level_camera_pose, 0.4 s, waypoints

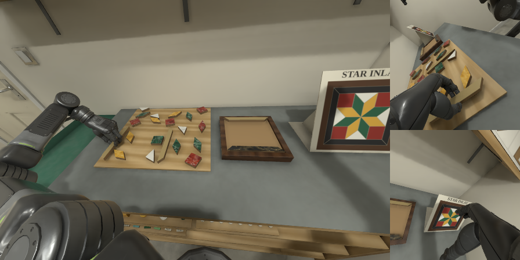R 410 62 279, 0 100 0, 58 0 81, 96, tips 15 -12 123, 21 106 124, 4 106 125, -13 107 122, -28 104 102. L -414 412 412, -1 100 0, -99 -1 14, 16, tips 15 -33 124, 23 -64 125, 6 -63 125, -10 -41 58, -21 -41 52. Base. Head 36 35. Camera 1290, -5 66 75, 100 8 0
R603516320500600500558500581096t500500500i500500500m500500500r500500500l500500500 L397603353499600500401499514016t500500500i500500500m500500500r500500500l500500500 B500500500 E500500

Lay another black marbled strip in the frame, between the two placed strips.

R603516320500600499558501581096 L414595352499600500401499514002t502480493i499510497m499510496r500499499l500500499
